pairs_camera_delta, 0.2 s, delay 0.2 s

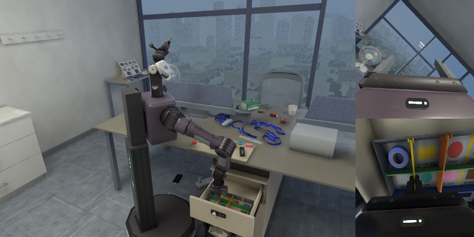R 275 549 1651, 6 92 39, 86 15 -48, 3. L -91 -564 1865, 19 -64 74, 63 -50 -59, 110. Base. Camera 1179, -5 -92 -38

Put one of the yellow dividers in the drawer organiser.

R: position x=-1 y=+5 z=+0 rotation rx=-0.6 ry=-0.2 rz=+0.4 grip=+10 | L: position x=+0 y=+0 z=+0 rotation rx=+0.0 ry=+0.0 rz=-0.1 | base forward=+0 left=+0 turn_left=+0.0
